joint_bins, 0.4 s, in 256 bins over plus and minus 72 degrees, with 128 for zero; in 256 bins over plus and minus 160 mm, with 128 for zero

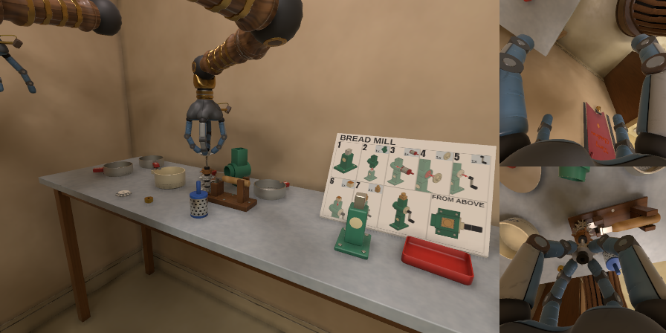R joints 11 89 -98 81 90 -82 -146, 711 85 189, 0 0 -100, -81 -59 0, 34, tips 0 -27 177, 28 -1 177, 0 26 178, -27 -1 177. L joints 8 98 77 122 -104 -96 -41, 279 678 388, 0 0 -100, 0 -100 0, 195, tips 0 110 179, 110 0 179, 0 -110 179, -110 0 179. Torso joints 407. Camera 77 -555 365, 79 55 -26, 58 -82 3

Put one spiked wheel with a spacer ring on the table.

129 129 127 141 127 129 134 25 128 129 128 127 128 128 128 128 128 128 128 128 128 129 127 128 127 128 128 255 128 128 128 128 128 128 128 128 128 128 128 128 124
